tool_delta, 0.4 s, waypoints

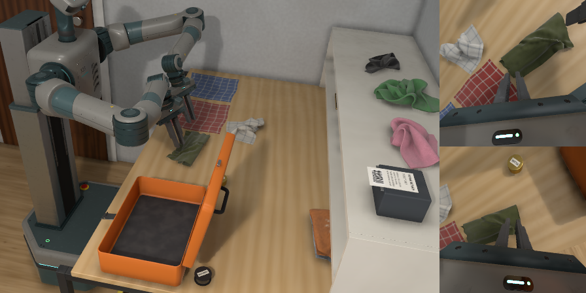R -99 981 1418, 32 94 -8, -70 18 -69, 16. L -64 981 1610, 32 94 -7, -70 19 -69, 16. Base. Camera 1068, 4 57 82, 100 -6 0

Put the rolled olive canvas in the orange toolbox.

R518493507483489554500 L513486508483489553500 B500500500
